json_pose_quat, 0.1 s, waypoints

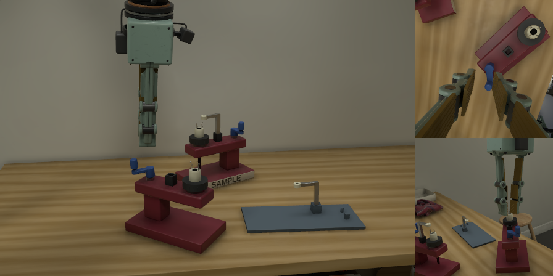R 514 362 221, -6 16 -99, 4 -99 -16, 32. Camera 522 -557 510, 12 94 -32, 99 -13 0
{"arm": {"position": [0.514, 0.362, 0.221], "rotation": [0.082, -0.996, -0.023, 0.027], "gripper": 0.032}}

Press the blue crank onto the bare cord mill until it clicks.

{"arm": {"position": [0.520, 0.366, 0.201], "rotation": [0.003, -0.995, -0.104, 0.002]}}
